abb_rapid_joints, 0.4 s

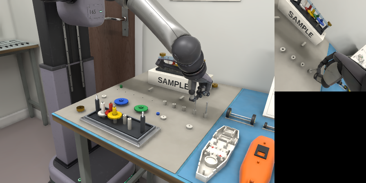R joints 95 -2 -4 43 -129 56 71, 607 -58 48, 0 0 -100, 18 98 0, 0, tips 15 32 90, 16 45 91, 5 38 53, -9 36 47. Torso joints 790. Base. Camera 822 -649 342, -55 73 -40, 80 60 0
MoveAbsJ [95.5,-2.0,-4.2,42.6,-129.0,56.4,71.2], vmax, fine, tool0;
g_MoveTo 0.0;
Set_thumb [14.5,32.1,90.1];
Set_index [15.8,44.9,91.1];
Set_middle [5.4,37.7,52.9];
Set_ring [-8.6,35.8,46.7];
Set_torso [789.9];
Set_base [0.0,0.0,0.0];

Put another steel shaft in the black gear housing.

MoveAbsJ [102.1,-0.4,-4.1,52.1,-128.6,56.4,66.7], vmax, fine, tool0;
g_MoveTo 0.1;
Set_thumb [15.0,35.3,88.3];
Set_index [16.3,40.8,88.4];
Set_ring [-8.6,35.4,47.4];
Set_base [-0.2,0.0,0.0];
